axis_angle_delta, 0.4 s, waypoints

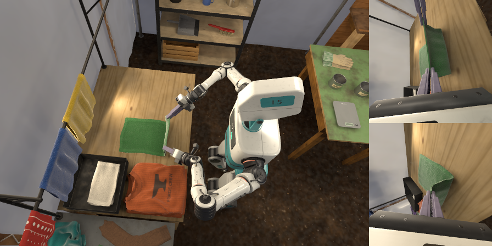R 494 -165 932, 68 45 -59, -65 -1 -76, 3. L 494 44 928, 67 -49 -56, -65 0 -76, 4. Base. Camera 428 571 2304, -2 -46 -89, -100 -6 6

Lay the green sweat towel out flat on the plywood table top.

right position: -6.8 -0.1 -7.0; rotation: 0.00 1.00 -0.02 8.2; gripper: 0.1
left position: -6.7 -0.1 -7.0; rotation: 0.16 0.98 0.11 8.3; gripper: 0.5
base: 0.0 0.0 0.0
